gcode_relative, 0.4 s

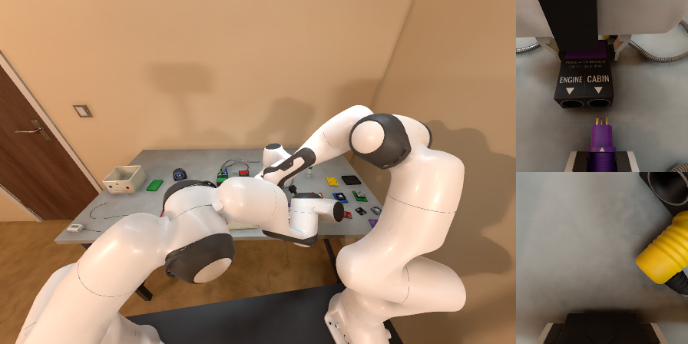R 576 -171 872, -1 -2 -100, 46 -89 1, 60. L 463 -247 877, 69 32 -66, 42 -91 1, 22. Camera -79 -12 1528, 79 -11 -61, -13 -99 0

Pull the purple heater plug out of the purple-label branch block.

T1 G91 G1 X-5.9 Y-3.2 Z-3.3 A0.1 B0.8 C-0.8 S49.9
T2 G91 G1 X-9.2 Y-2.5 Z-2.0 A0.6 B-0.6 C0.6 S0.0
